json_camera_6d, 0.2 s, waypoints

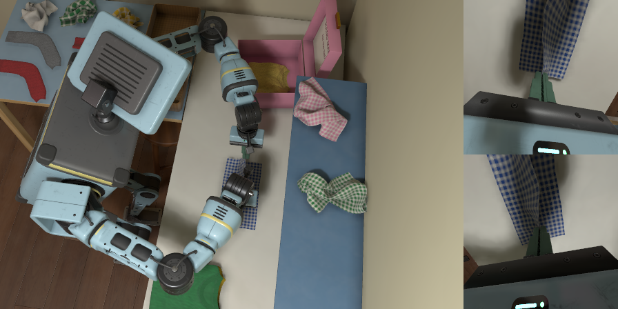R 27 169 1630, 3 34 94, 99 12 -8, 2. L 51 1 1710, 0 61 79, -99 -12 9, 1. Base. Camera 2399, -1 -44 -90
{"right": {"position": [0.027, 0.169, 1.630], "rotation": [0.135, -0.932, 0.336, 0.990, 0.116, -0.077], "gripper": 0.002}, "left": {"position": [0.051, 0.001, 1.710], "rotation": [-0.153, 0.783, -0.603, -0.988, -0.124, 0.089], "gripper": 0.001}, "base": [0.000, 0.000, 0.000]}

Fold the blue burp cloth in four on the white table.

{"right": {"position": [0.040, 0.175, 1.638], "rotation": [0.135, -0.932, 0.335, 0.991, 0.120, -0.066], "gripper": 0.001}, "left": {"position": [0.063, 0.006, 1.717], "rotation": [-0.151, 0.783, -0.604, -0.988, -0.125, 0.086], "gripper": 0.000}, "base": [0.000, 0.000, 0.000]}
